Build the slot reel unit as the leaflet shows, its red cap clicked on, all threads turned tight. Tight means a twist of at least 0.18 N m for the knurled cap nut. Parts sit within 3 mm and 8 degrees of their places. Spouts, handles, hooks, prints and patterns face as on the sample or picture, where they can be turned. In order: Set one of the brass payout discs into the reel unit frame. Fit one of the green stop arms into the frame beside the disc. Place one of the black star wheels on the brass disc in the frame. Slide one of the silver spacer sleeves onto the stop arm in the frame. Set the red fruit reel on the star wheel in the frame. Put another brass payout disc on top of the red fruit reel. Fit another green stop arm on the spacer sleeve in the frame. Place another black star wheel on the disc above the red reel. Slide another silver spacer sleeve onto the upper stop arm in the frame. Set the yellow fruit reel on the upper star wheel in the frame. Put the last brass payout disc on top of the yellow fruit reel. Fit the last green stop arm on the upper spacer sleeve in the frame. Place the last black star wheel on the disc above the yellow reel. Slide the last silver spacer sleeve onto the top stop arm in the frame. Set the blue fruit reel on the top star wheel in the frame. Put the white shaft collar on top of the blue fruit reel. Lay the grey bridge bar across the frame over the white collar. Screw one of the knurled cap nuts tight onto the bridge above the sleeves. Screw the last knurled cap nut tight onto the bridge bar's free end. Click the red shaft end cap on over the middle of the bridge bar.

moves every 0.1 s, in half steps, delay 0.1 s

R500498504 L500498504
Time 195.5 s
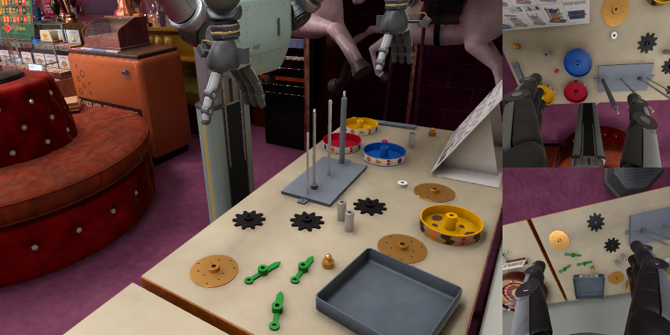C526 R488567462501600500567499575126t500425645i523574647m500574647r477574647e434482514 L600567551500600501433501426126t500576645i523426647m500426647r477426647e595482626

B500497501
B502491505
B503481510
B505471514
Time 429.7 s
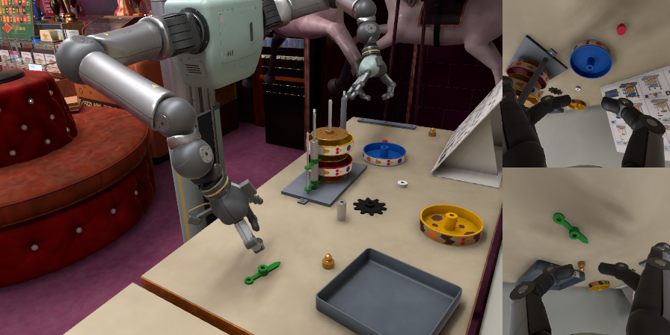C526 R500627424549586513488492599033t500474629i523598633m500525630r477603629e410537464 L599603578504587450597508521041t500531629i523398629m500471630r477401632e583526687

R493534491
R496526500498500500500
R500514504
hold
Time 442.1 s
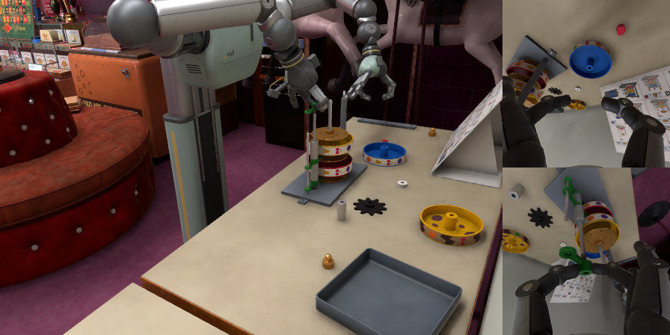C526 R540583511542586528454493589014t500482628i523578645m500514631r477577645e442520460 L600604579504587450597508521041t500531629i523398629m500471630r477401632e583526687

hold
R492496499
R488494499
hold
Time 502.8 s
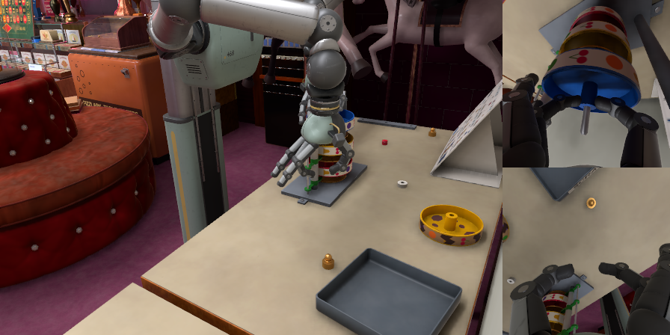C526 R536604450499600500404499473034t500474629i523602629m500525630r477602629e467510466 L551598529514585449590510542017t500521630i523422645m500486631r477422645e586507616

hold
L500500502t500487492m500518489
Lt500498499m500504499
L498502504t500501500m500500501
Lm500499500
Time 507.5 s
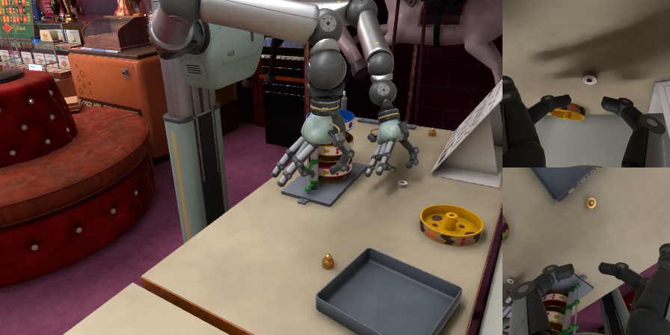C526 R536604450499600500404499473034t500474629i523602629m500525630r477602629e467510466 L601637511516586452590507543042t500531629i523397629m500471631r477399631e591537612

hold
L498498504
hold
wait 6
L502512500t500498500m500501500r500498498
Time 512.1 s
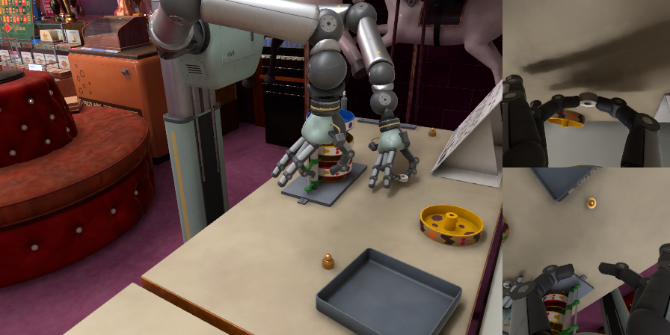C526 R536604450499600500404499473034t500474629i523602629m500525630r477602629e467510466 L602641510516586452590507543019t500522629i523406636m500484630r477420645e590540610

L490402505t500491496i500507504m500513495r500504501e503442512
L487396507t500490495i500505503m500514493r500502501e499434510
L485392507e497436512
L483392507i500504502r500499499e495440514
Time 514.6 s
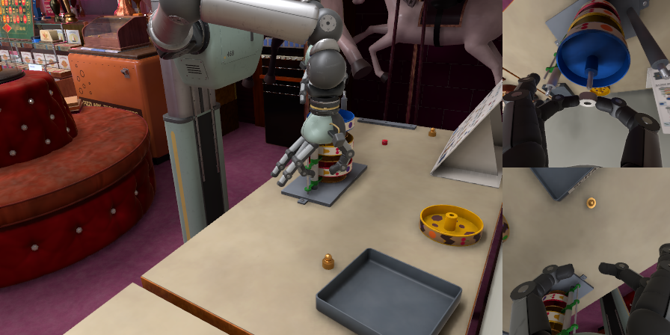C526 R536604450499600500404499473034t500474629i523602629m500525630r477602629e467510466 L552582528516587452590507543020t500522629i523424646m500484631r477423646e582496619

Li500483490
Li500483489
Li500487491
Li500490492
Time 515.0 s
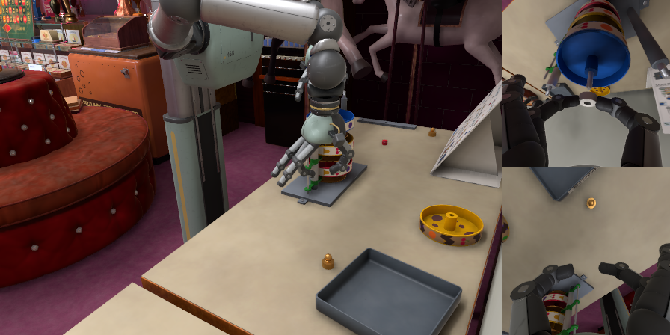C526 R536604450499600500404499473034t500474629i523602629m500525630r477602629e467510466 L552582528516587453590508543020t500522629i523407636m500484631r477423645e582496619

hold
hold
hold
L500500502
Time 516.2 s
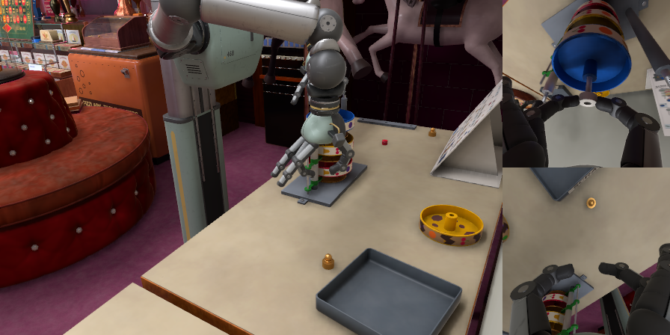C526 R536604450499600500404499473034t500474629i523602629m500525630r477602629e467510466 L552586528517587454590505543020t500522629i523397628m500484631r477423645e582498617

L500508504
L498508504
hold
hold
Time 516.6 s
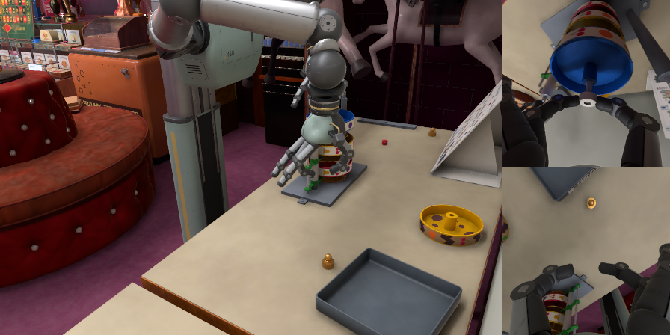C526 R536604450499600500404499473034t500474629i523602629m500525630r477602629e467510466 L552588528517587454590505543020t500522629i523397628m500484631r477423645e583499616

hold
L500506502
L500518502
L500524504
L500522504
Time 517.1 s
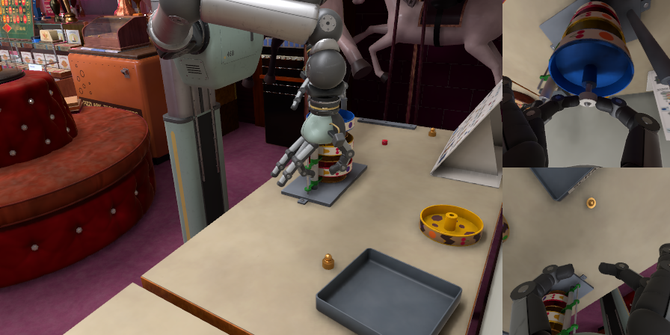C526 R536604450499600500404499473034t500474629i523602629m500525630r477602629e467510466 L552590528517587454590505543020t500522629i523397628m500484631r477423645e583500615

L500516504
L500510504
L500506504
hold
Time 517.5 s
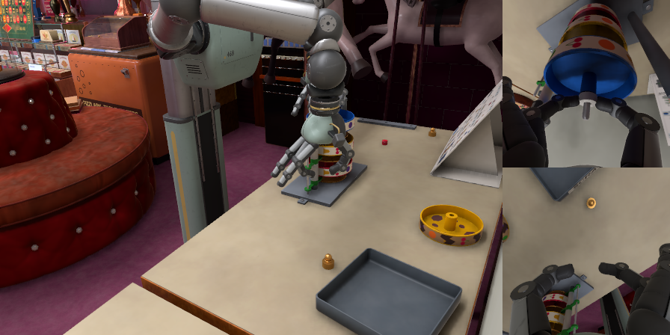C526 R536604450499600500404499473034t500474629i523602629m500525630r477602629e467510466 L552594528517587454590505543020t500522629i523397628m500484631r477423645e584503614

hold
Lt500493497m500510496
Lt500498499m500504499
L500498502t500501500m500501500
Lm500499500
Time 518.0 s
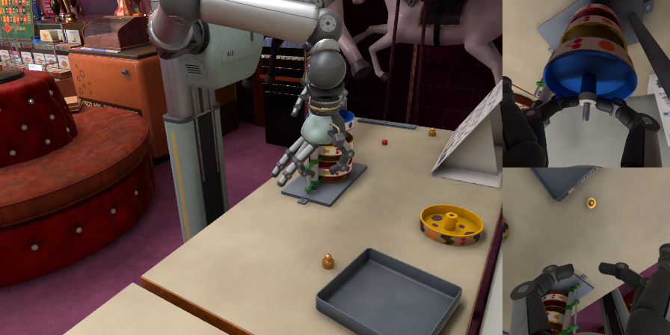C526 R536604450499600500404499473034t500474629i523602629m500525630r477602629e467510466 L552594528517587454590505543020t500522629i523397628m500484631r477423645e584503614

Lt500501500
L500496504t500501500m500499500
L498484504t500503500m500497500r500498499
L498468504t500507500m500492499r500491495
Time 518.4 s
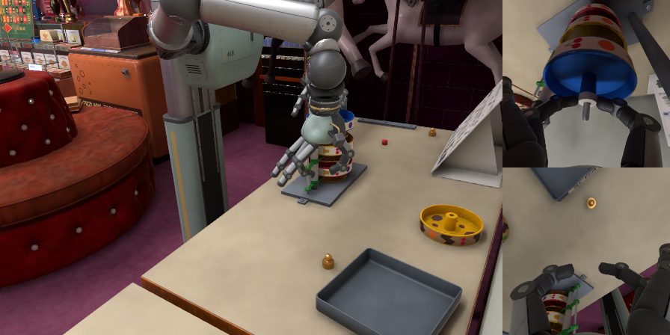C526 R536604450499600500404499473034t500474629i523602629m500525630r477602629e467510466 L552594528517587454590505543024t500523629i523397628m500482632r477423645e584503614

L500452504i500500501m500491499r500486493
L503442508t500504500m500494499r500482489
L512452523t500501501r500486491
L525464542r500490492e507484557
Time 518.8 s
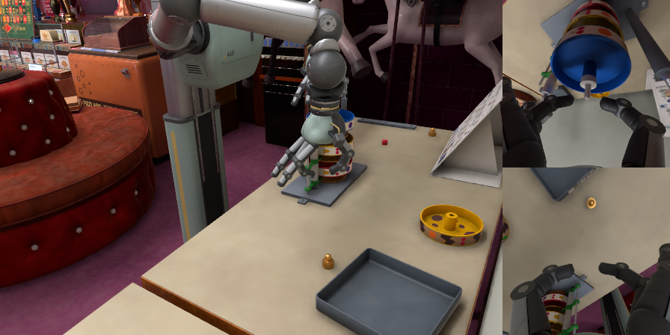C526 R536604450499600500404499473034t500474629i523602629m500525630r477602629e467510466 L552585529517587454590505543037t500529628i523396628m500474631r477410638e583498617

L541472566t500499500r500493495e513492581
L555476583r500495496e517504606
L564484598502496500500
L569496606506494502500
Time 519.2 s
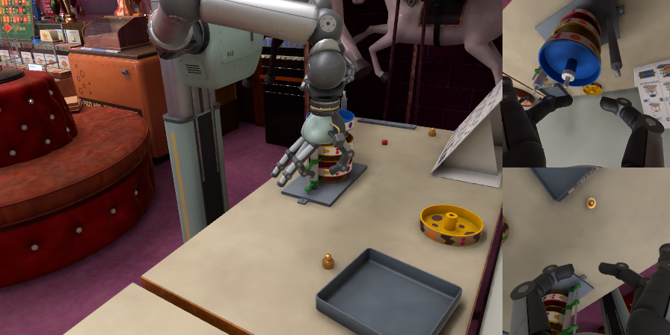C526 R536604450499600500404499473034t500474629i523602629m500525630r477602629e467510466 L561578541517587454590505544037t500528629i523397629m500473630r477398630e585496636

L571514610508492505500r500498498
L569532606509488507500e499546606
L566548602513484509500e495544590
L564554598515482509500
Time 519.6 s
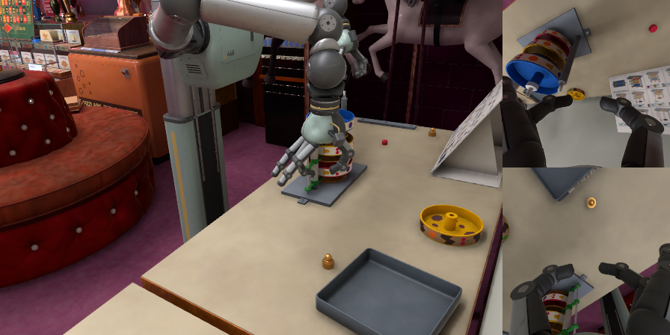C526 R536604450499600500404499473034t500474629i523602629m500525630r477602629e467510466 L576581565517590459587506549037t500528629i523397629m500473630r477400631e587505663

L562556595515484509500
L562558597515484509500r500497497
L562558597515482509500
L564560600515482509500e484538549
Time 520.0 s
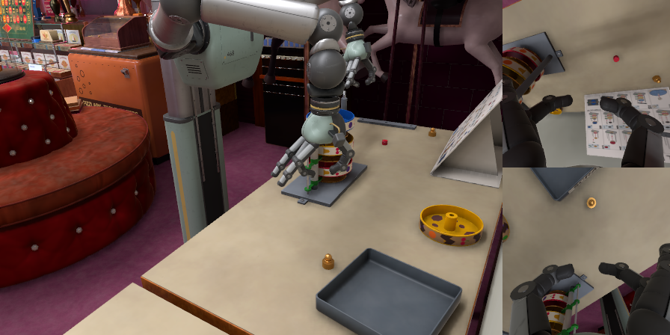C526 R536604450499600500404499473034t500474629i523602629m500525630r477602629e467510466 L590594586514595471579507560037t500528629i523397629m500473630r477399631e584516680

L564558598515482507500e484532543
L564558598515482507500e485528533
L562558597515482509500e488526525
L564556598513482509500e491522517
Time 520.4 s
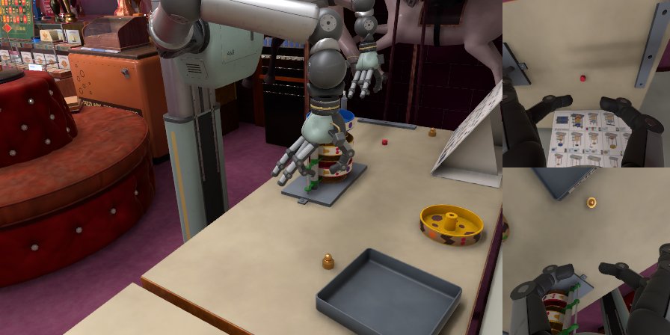C526 R536604450499600500404499473034t500474629i523602629m500525630r477602629e467510466 L605607608510598483570505571037t500528629i523397629m500473630r477400631e580524691

L562556595513484509500
L560558595515484507500
L553554585513486507500
L545548568512488505500
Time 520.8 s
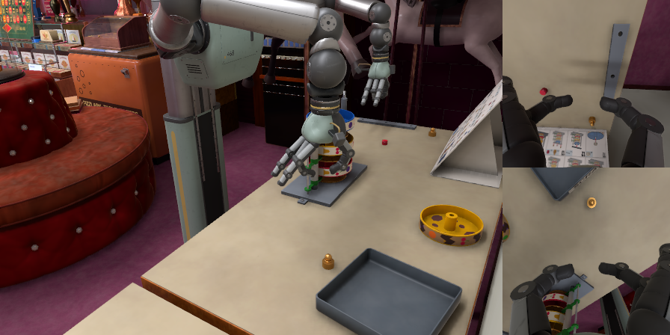C526 R536604450499600500404499473034t500474629i523602629m500525630r477602629e467510466 L618620630503600495560502580037t500528629i523397629m500473630r477400631e578529694

L527544542508492503500
L512542523
L503532508
L500522500
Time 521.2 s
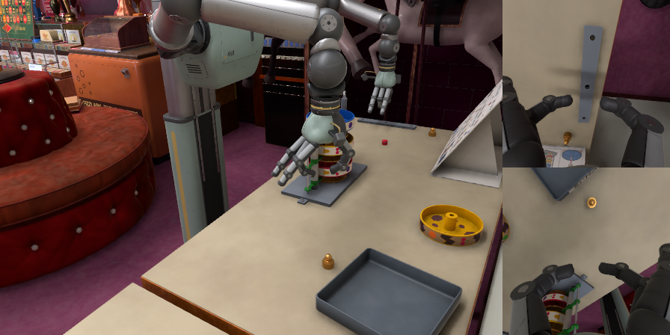C526 R537604450499600500404499473034t500474629i523602629m500525630r477602629e467510466 L626631641500600500555500584037t500528629i523397629m500473630r477400631e580532692

L498510500
hold
hold
hold
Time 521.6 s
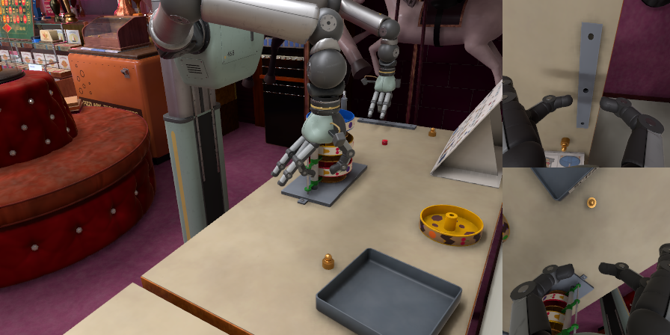C526 R536604450499600500404499473034t500474629i523602629m500525630r477602629e467510466 L626634641500600500555500583037t500528629i523397629m500473630r477400631e580533692

hold
L498498498
L498498496
hold
hold
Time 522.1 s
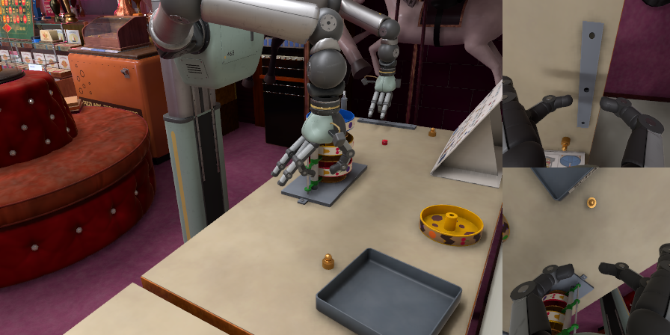C526 R536604450499600500404499473034t500474629i523602629m500525630r477602629e467510466 L626634640500600500555500583037t500528629i523397629m500473630r477400631e581533691

hold
L498518500t500503500m500497500
L502542500
L502554502
L500552500500502500500
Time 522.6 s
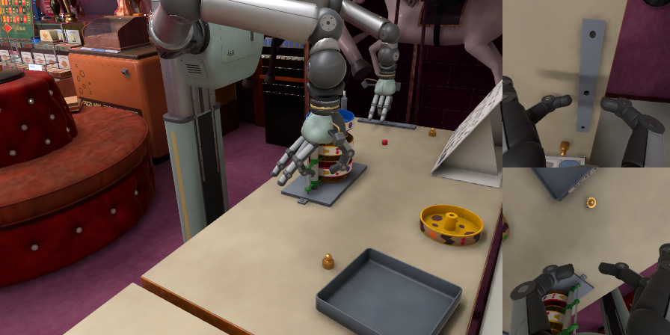C526 R536604450499600500404499473034t500474629i523602629m500525630r477602629e467510466 L626639640500600500555500583040t500530629i523397629m500471631r477400631e582534690

L498542500
L498526502
L496510502
Lr500498498
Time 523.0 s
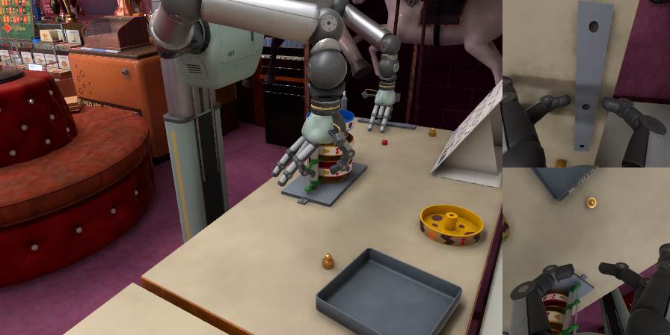C526 R537604450499600500404499473034t500474629i523602629m500525630r477602629e467510466 L627649640500600500556500583043t500531629i523397629m500470630r477400631e584537687

hold
Lr500497497
Lt500500501
Lm500499501r500496496
Lt500497501m500501501r500497497
L498500502t500494501m500504501
L500500502t500494500r500498498
Lm500505500e502510496
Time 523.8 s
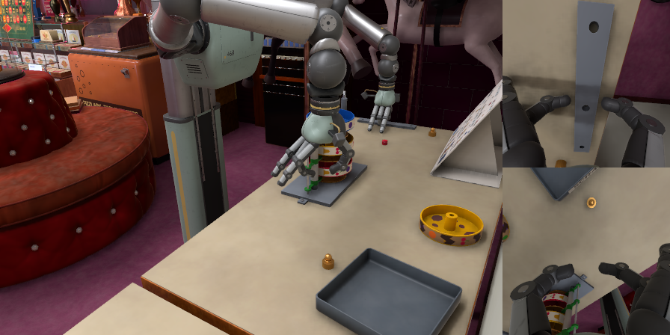C526 R536604450499600500404499473034t500474629i523602629m500525630r477602629e467510466 L626648640500600500556500583040t500529629i523397629m500471630r477400631e583537687

Lt500497500m500505500
Lm500505500
Lt500498500m500504500
Lt500497500m500505500
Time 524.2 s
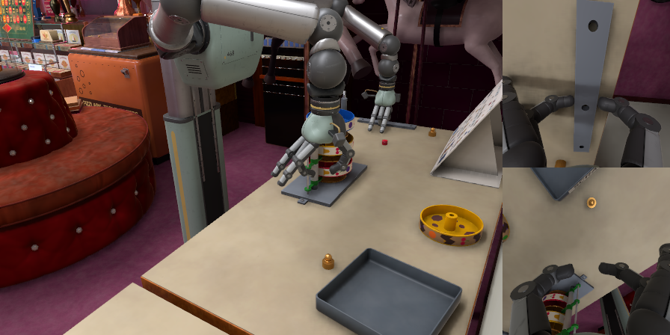C526 R536604450499600500404499473034t500474629i523602629m500525630r477602629e467510466 L627649641500600500556500583030t500525629i523397629m500477630r477400631e583538687

Lt500499499i500501501m500504498
Lt500492496i500504504m500515493r500501500
Lt500486492i500506505m500524485r500503503
Lt500483491i500506505m500526483r500506505
Lt500482491i500506505m500527483r500508506
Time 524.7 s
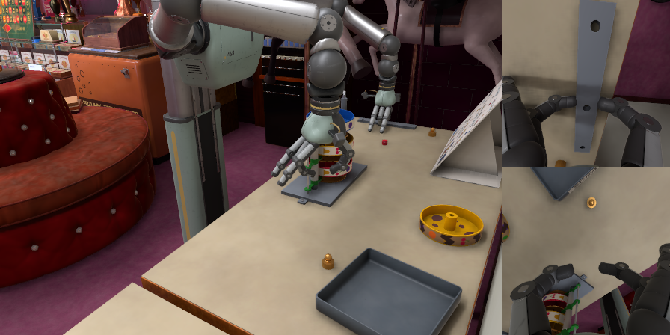C526 R536604450499600500404499473034t500474629i523602629m500525630r477602629e467510466 L627649640500600500556500583025t500524628i523399631m500481629r477401632e583538688

Lt500482491i500506505r500508506
Li500506505
Li500507505
L498498504i500508506
L498488504
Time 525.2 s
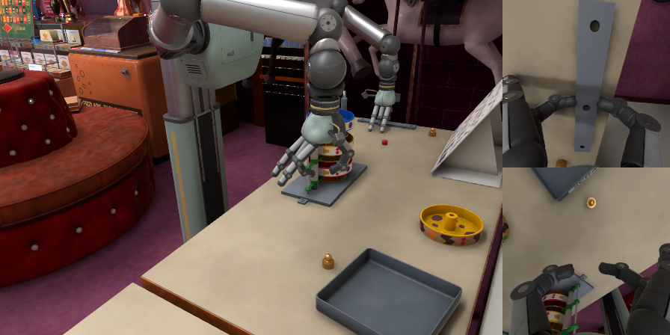C526 R536604450499600500404499473034t500474629i523602629m500525630r477602629e467510466 L626648640499600499556501583025t500523628i523403634m500480630r477403634e583538688

L498474504
L494456498502504498500i500507505r500507504
L485442489500508500500i500505503r500507504
L466438473500522500500r500507504
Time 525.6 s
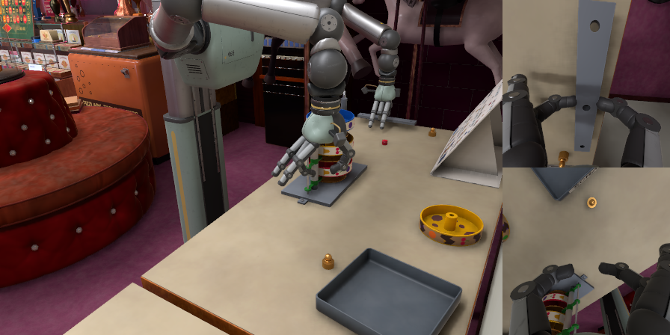C526 R537604450499600500404499473034t500474629i523602629m500525630r477602629e467510466 L626642640500600500557500582025t500523628i523410639m500480630r477411639e582537690

L445442459502536498500i500502501r500507504
L432446450502546498500i500503502r500507504
L424446444500550500500i500504502e505478490
L422446443500550502500e509474483
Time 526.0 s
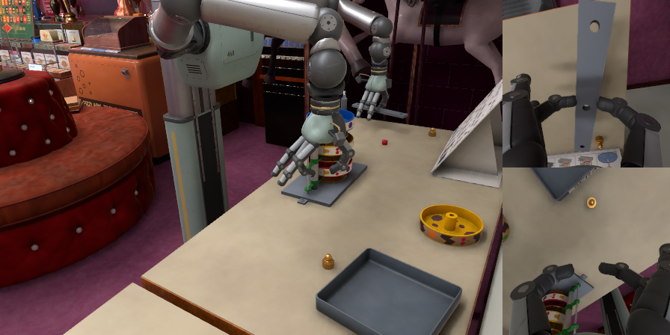C526 R536604450499600500404499473034t500474629i523602629m500525630r477602629e467510466 L614630631501600500578499562025t500523628i523414642m500480630r477418644e580534692

L422446443500552502500
L423446441500554500500i500502501r500501500
L423446441500552500500i500503501e519462459
L423446441500552502500e518446451
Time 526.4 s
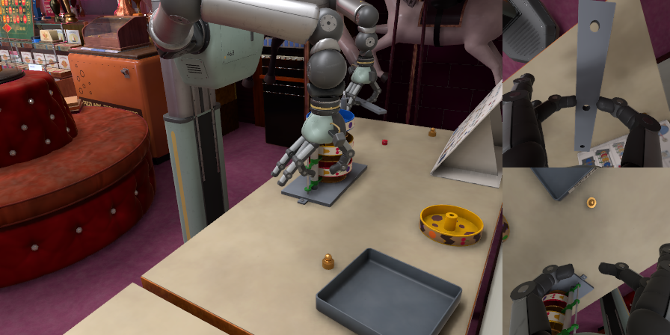C526 R536604450499600500404499473034t500474629i523602629m500525630r477602629e467510466 L597618618501600500596499526025t500523628i523418643m500480630r477421645e582529688

L422446443500552502500i500503501r500501500e515436445
L420446443500552502500e515442443
L421444441500552502500e511436435
L423446439500552502500e506428426
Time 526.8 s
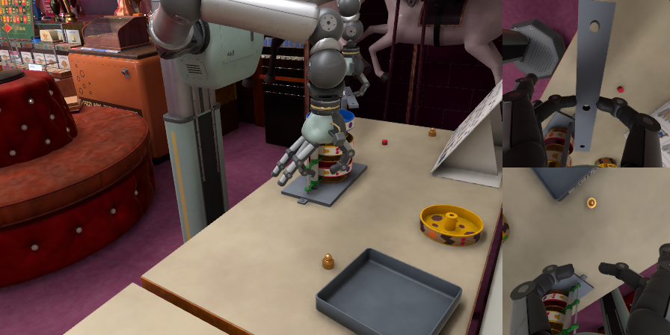C526 R536603450499600500404499473034t500474629i523602629m500525630r477602629e467510466 L580607606500600500599500486025t500523628i523421644m500480630r477422645e586516677

L427448440500548500500e500432424
L429448434498544500500e497442417
L434450426498536502500e495450413
L443452417500526502500e492454405
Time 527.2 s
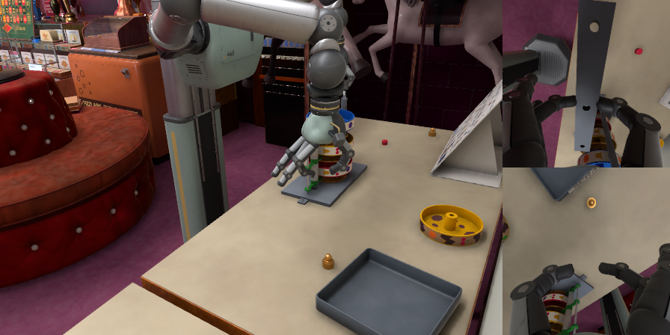C526 R536604450499600500404499473034t500474629i523602629m500525630r477602629e467510466 L565596591501600501588500453025t500523628i523421644m500480630r477422645e586501660

L453458414500518502500e488462405
L460462406e484468404
L466466405e480474406
L468466403498500500500e474478406
